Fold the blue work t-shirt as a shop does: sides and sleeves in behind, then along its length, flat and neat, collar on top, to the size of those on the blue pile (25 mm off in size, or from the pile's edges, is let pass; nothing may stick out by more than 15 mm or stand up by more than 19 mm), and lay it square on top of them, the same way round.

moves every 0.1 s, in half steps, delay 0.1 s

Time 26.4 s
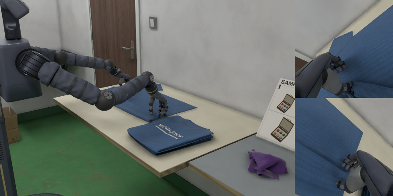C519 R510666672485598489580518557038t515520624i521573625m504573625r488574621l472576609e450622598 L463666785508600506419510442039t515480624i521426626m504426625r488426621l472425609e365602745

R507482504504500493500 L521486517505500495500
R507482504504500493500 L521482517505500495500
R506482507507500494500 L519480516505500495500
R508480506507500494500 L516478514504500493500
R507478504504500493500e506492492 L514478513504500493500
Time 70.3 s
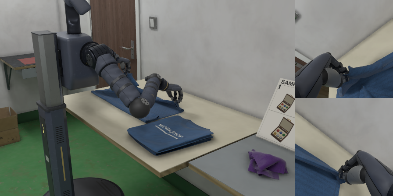C519 R537657692526595519577467555000t515541625i522551626m503551625r488547622l472549609e488630590 L462641786520597515421525444000t515462625i522448626m504451626r487453621l472452609e362596808

R482514488504500493500e480494479 L459532472503500497500
R484514488503500495500e478502481 L464534475501500498500
R487514489503500495500e479504485 L471534479501500498500
R488514493503500495500e480504487 L476530482
R490512494503500495500e483504490 L479528485501500498500
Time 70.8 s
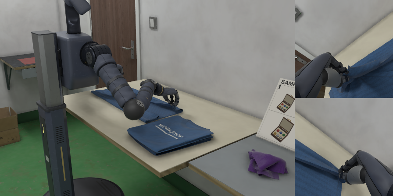C519 R533661689532592522575461554000t515541625i522551626m503551625r488547622l472549609e482629585 L452649779523596517422529444000t515462625i522448626m504451626r487453621l472452609e357599806

R495510495503500497500e485506492 L485526490
R497504497 L492516494
R498502499
hold
hold
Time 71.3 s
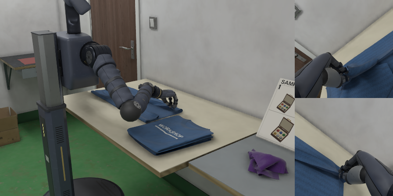C519 R532662688533591524574459553000t515541625i522551626m503551625r488547622l472549609e480630584 L449654777524595517422530445000t515462625i522448626m504451626r487453621l472452609e356601805

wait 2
R500502500 L498504501
R500504500 L496510501499500502500
R498506499 L494516502
R497508497 L494520500499500502500
R498508499 L496522499497500503500
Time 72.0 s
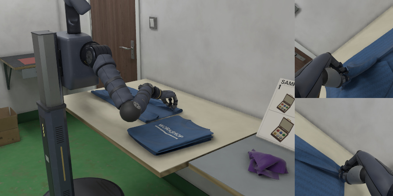C519 R531664688533591524574459553000t515541625i522551626m503551625r488547622l472549609e480631584 L448657777523596517422528444000t515462625i522448626m504451626r487453621l472452609e355601805

R498510499 L496524501
R499510498 L496524501499500502500
R499510498 L496524501499500502500
R499510498 L498520501499500502500
R498508499 L498516501499500502500
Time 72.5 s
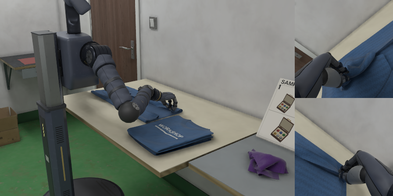C519 R531666687533591524574459553000t515541625i522551626m503551625r488547622l472549609e478632583 L447663777520597515421525444000t515462625i522448626m504451626r487453621l472452609e355603804

R500504500
L500504500
hold
L500500500
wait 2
Rt504532484i497481491m501492496 Ll500499500
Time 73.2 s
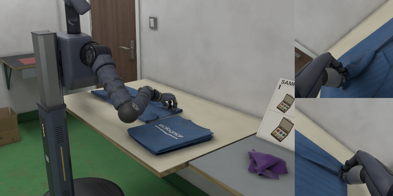C519 R531667687533591524574459553000t515541625i522551626m503551625r488547622l472549609e478632584 L447665777520597514421524444000t515462625i522448626m504451626r487453621l472452609e355603804

Rt502521490i498489495m501498498r499506501l499505501 Lt501486495i499505498m500500498r500495501l499494501
Rt501500497i499506499m501510500r500512501l498515501 Lt500502498i499492499m499488499r500487501l498484501
Rt500483500i499515500m501517501r500521500l500522500 Lt500514499i499486499m500483500r500478500l500478501
Rt501480500i499517499m501514500r500516500 Lt500517500i499484500m500480501r500481501l501484499
Rt500481501i499516499m500513500r501508499l501509499 Li500486500m500487500r500490499
Rt500493500i500507500m500506500r500506500l501504499 Lt500506500i500493500m500494499r500496499l501496499
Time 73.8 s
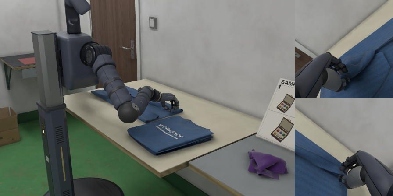C519 R531667687533591524574459553025t515527624i521567626m504566625r487567622l472570610e478632584 L447665777520597514421524444026t515474624i521433626m504432626r487431622l472431610e355603804

Ri500502500 Lt500501500i500498499m500499499
hold
Ri500499500l500501500
hold
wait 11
R505500503492500510500 L500482500499500502500e504484505
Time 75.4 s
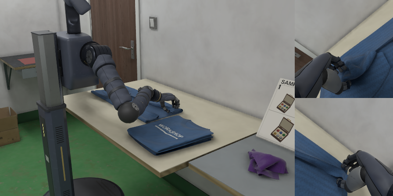C519 R531667687533591524574459553033t515523624i521570625m504571625r487571622l472573609e478632584 L447665777520597514421524444033t515477624i521429625m504429625r487430621l472428609e355603804

R508500508485500521500 L500466500497500503500
R510500508482500524500 L502462501497500503500
R508500506482500524500 L502464501497502505500
R505500505482500524500 L504464501497514505500
R505500503482500526500 L504470499497526505500
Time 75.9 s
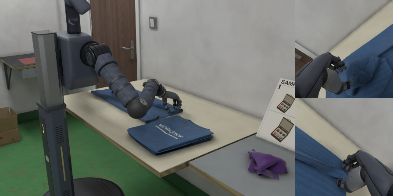C519 R533667688513599509580484558033t515523624i521570625m504571625r487571622l472573609e489629591 L448655777517598511418520447033t515477624i521429625m504429625r487430621l472428609e354597805

R505498503482500526500 L504480499499532502500
R503498503484500523500 L504492499501532504500
R498498501490500515500 L504498499502532506500
R495498495 L503498497499534504500
R487498489499500502500 L503496497499534504500
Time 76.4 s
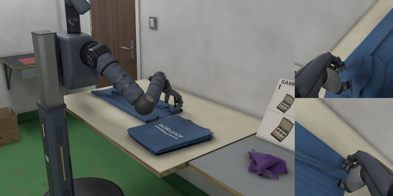C519 R532667688496600497581505558033t515523624i521570625m504571625r487571622l472573609e495628597 L449652777515599506405516475033t515477624i521429625m504429625r487430621l472428609e348591805

R482498486 L503496497501534504500
R482498486499500502500 L504498499501532504500
R482496486 L504498499501532504500
R479496485498500501500 L506498498501534504500
R477496484 L505498496502534506500
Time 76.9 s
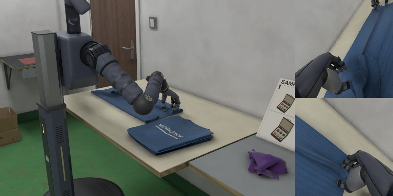C519 R526666684495600496581507558033t515523624i521570625m504571625r487571622l472573609e494626593 L450652776512599502401512506033t515477624i521429625m504429625r487430621l472428609e347588805

R477494484 L505498496502532506500
R476494482 L503498497501532504500
R477492484 L503500497501534504500
R479490485 L505500496501534504500
R482488488 L505500496500534506500e527492509
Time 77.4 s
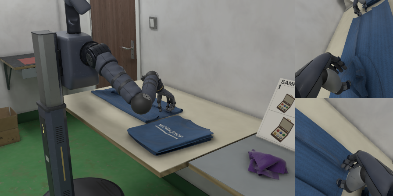C519 R520664680495600496581507558033t515523624i521570625m504571625r487571622l472573609e492623587 L451652775508600500407507537033t515477624i521429625m504429625r487430621l472428609e351587806

R485484492501500498500 L504498499500534506500
R489478491503500497500e502476483 L504498499501534504500
R489474491503500497500 L503500497501534504500
R488470493503500497500 L505500495501532504500
R490466494503500495500 L505500495502532506500
